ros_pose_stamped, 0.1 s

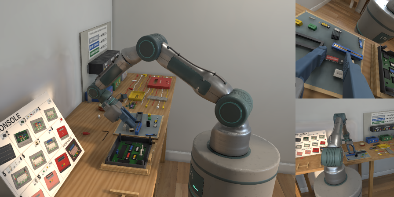R 363 -362 24, -68 25 -69, 25 96 10, 50. Base. Camera 590 947 660, -21 -91 -35, -98 21 4
pose: {position: {x: 0.3635, y: -0.3623, z: 0.0241}, orientation: {x: -0.099, y: -0.914, z: -0.095, w: 0.383}}
gripper: {position: 0.0501}
base: {forward: 0.0000, left: 0.0000, turn_left: 0.000}

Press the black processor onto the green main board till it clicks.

pose: {position: {x: 0.3651, y: -0.3534, z: 0.0456}, orientation: {x: -0.099, y: -0.914, z: -0.096, w: 0.382}}
gripper: {position: 0.0453}
